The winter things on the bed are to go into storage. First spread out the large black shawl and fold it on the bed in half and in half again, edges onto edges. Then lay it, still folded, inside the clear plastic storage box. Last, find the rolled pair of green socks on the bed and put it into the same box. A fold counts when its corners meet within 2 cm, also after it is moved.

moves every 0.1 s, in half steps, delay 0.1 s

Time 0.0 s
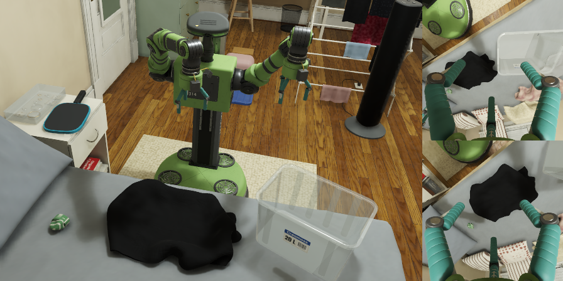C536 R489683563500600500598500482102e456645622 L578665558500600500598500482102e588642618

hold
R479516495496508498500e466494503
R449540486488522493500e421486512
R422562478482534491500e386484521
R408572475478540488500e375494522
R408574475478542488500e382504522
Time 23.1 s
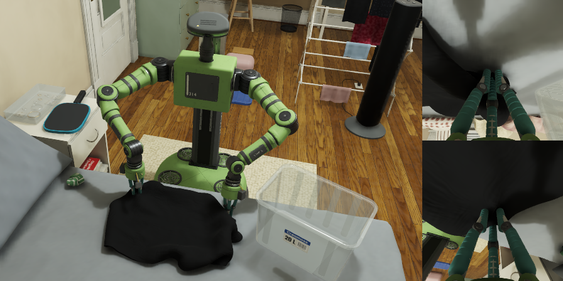C536 R434795566500600499436499424018e398710620 L534798537494595469594516531011e589710588

R498506501502502499491 L500506500502500499495
hold
R498504501501500502500
hold
hold
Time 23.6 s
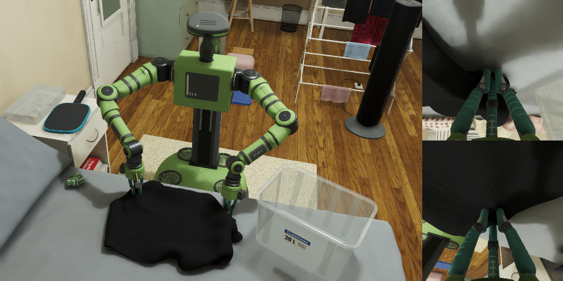C536 R434795566500600499435499424018e398710620 L534798537495595469594516531010e589710588

hold
R492472503494500502500 L502462503504500499500e508476502
R485438503487500502500 L506418506509500499500e518452505
R478408500479500505500 L507378507e528430510
R476396497476500504500 L507364507
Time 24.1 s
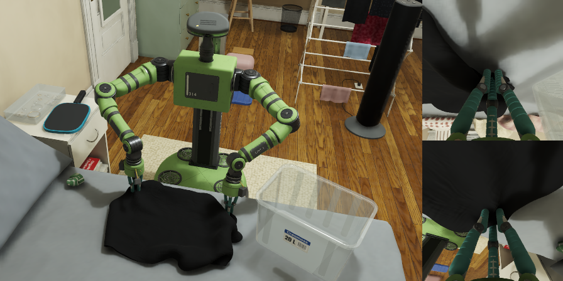C536 R432787566499600493435494424017e394705623 L535787538495596472594514531010e592704588

R469396490475500505500 L508364502496500501500
R462396482472502505500 L507366493489500502500
R456396477470502506500 L507364488481500503500
R452396475469500504500 L507364486473500503500e535452530
R449396471467500505500 L509366484469500504500e534452533
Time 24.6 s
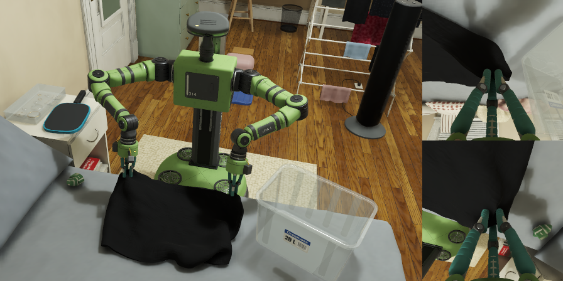C536 R424765563495596473436476427016e386697634 L536758537493593463594519530010e599692593

R447396471467500505500 L508366483469500504500e528452531
R449394467466500506500 L505368479468500507500
R449394464466500506500 L504368473468500507500
R451394456466500506500 L500372461466500506500
R454396449464500507500 L498374451463500506500
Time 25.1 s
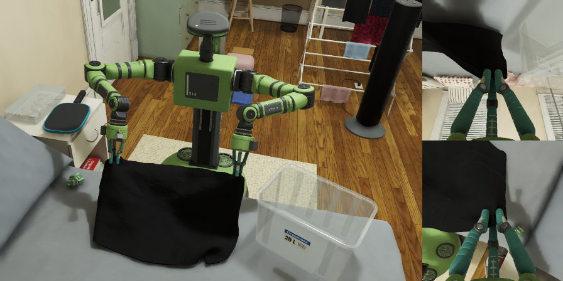C536 R413742556491586450437456436016e381692644 L537730532489581443593529524010e605684599

R454396442463500506500 L495378438458498506500e497472507
R453396438461500507500e496484515 L493380432457500507500
R454394435461500507500e500480507 L491380429457500507500
R454394435461500507500 L491380429457500507500
R455398434461500507500 L490384427457500507500
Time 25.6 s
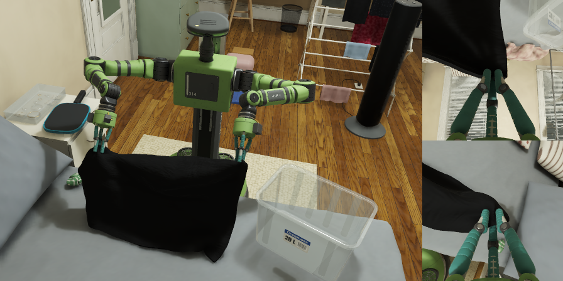C536 R403720543487569429440438450015e381688646 L536704518485560422591540514010e603679600

R456404431461500507500 L489388423457500507500
R461418420460502508500 L488406414458500506500
R466436410460502508500 L486424401460500508500e464500471
R472458394460500508500 L483448386461500507500e454508464
R473472385460500505500 L479466376461500507500e441514455
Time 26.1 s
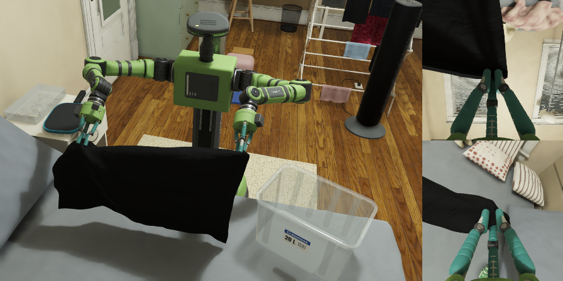C536 R395703525484546413444423470015e383688641 L533685499483534408588547501010e596678595

R477484383461500507500 L479476376463498506500
R480488391463500506500 L481482382466498506500
R485492414470500506490 L487486405472498505500
R489494437478500503500 L492492431478500503500
R492498467487502502500 L496496462487500502500
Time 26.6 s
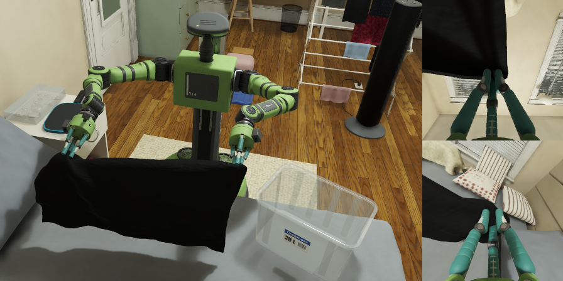C536 R391700504483524404447416488014e391693628 L528680476482512402586549490010e583683586

hold
R498500497
hold
hold
hold
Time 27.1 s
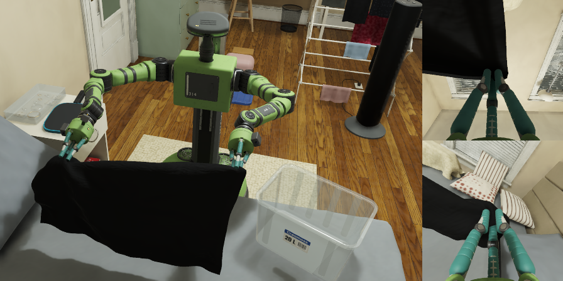C536 R390700502482521404447416491014e392694626 L528680474482509402586550488010e581684585

hold
hold
hold
hold
hold
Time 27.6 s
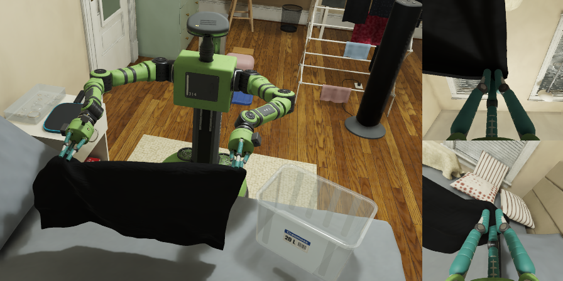C536 R390700502482521404447416491014e392694626 L528680474482509402586550489010e581684585

hold
hold
hold
hold
hold
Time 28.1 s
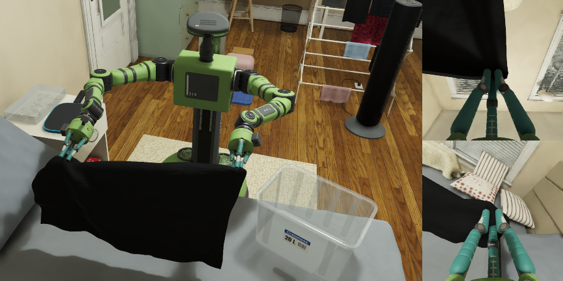C536 R390700502482521404447416491014e392694626 L528680474482509402586550489010e581684585

hold
hold
hold
hold
hold
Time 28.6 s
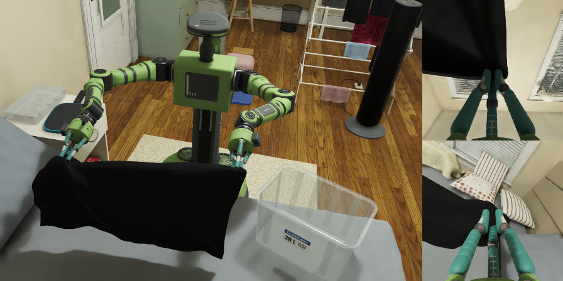C536 R390700502482521404447416491014e392694626 L528680474482509402586550489010e581684585

hold
hold
hold
hold
hold
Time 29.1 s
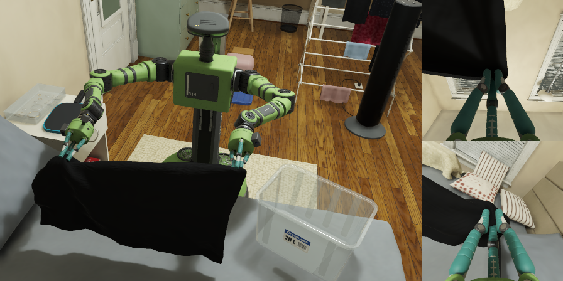C536 R390700502482521404447416491014e392694626 L528680474482509402586550489010e581684585

hold
hold
hold
hold
hold
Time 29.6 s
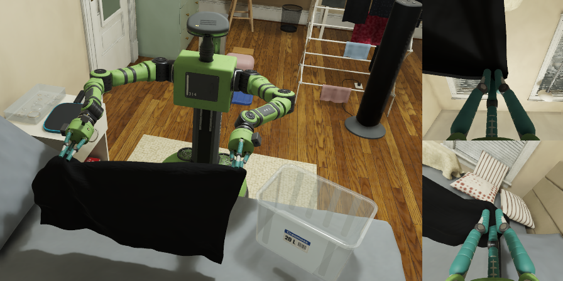C536 R390700502482521404447416491014e392694626 L528680474482509402586550489010e581684585

hold
hold
hold
hold
hold
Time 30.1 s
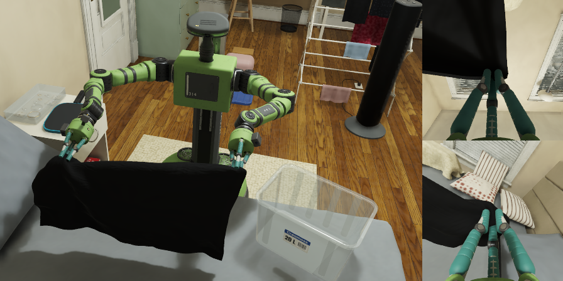C536 R390700502482521404447416491014e392694626 L528680474482509402586550489010e581684585

hold
hold
hold
hold
hold
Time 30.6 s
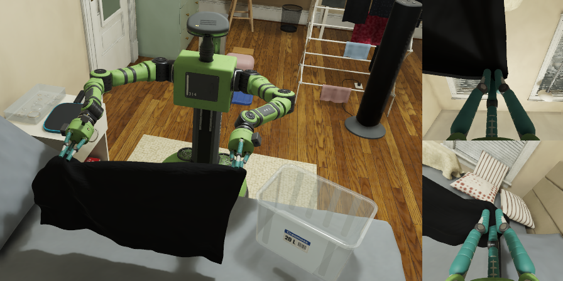C536 R390700502482521404447416491014e392694626 L528680474482509402586550489010e581684585

hold
R498542501509500499500e502498499 L501542502507500500500
R499586503519500497500e504506495 L501584502513500498500e505520497
R500618507528500495500 L503624508524498496500e509526499
R502622511533500495500 L504632514528498495500e513524501
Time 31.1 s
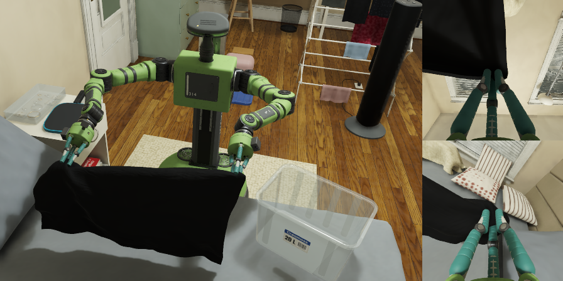C536 R390711502483530406446417484014e392695625 L528691474482516403587549492010e582687585

R503614519533500495500 L506632527534498494500e513518501
R503604527533500495500 L507630536539500493500e515512504
R505600528533500495500 L508632540543500493500e509508503
R504598531534500494500 L507630543546500493500
R506592537534500494500 L507626550546500493500
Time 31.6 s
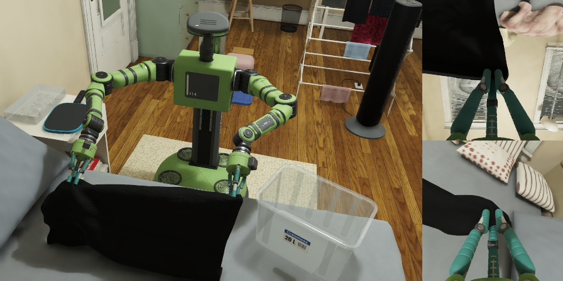C536 R391734507484552416443426465013e393697624 L530720481484543411589545506010e584690585

R508582548534500494500 L510618561545500491500
R512570564535500495500 L513608576545500491500
R514560578537500494500 L516600588543500493500e524502510
R516550585537500494500 L517594597543500493500
R514546589539500493500 L518590601543500493500
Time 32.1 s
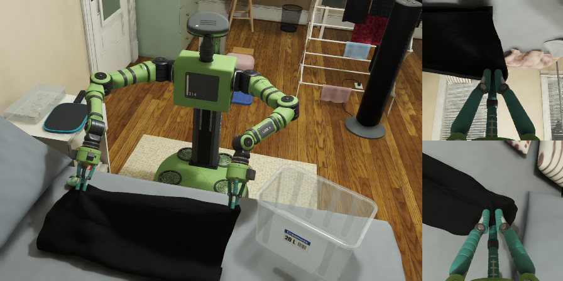C536 R393749520487572432440440448013e390698628 L532743497487570429591536519009e589692587

R515544591539500493500 L519588603543500493500
R516544593539500493500 L519588603540500492500
R518540594539500493500 L518586606539500493500e522512512
R518536594539500493500 L519584608534500494500e523510513
R516528595539500493500 L518580609533500495500
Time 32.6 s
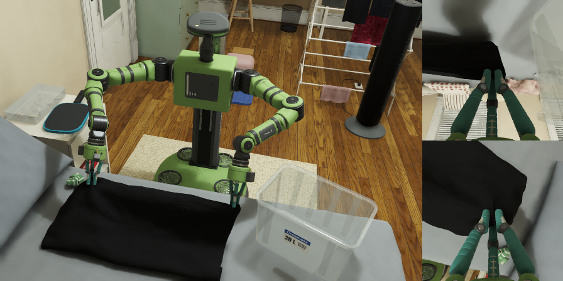C536 R397758540492588453437459434013e386697634 L537761519491587452593524527009e594694590

R517524597537500494500 L519578610528500495500
R517524597537500494500e489488519 L519578610527500497500
R515528594537500494500e491494516 L520578609524500496500
R513544583534502494500e496500508 L518580606524500496500
R511564570531502496500e498518501 L517580600521500495500
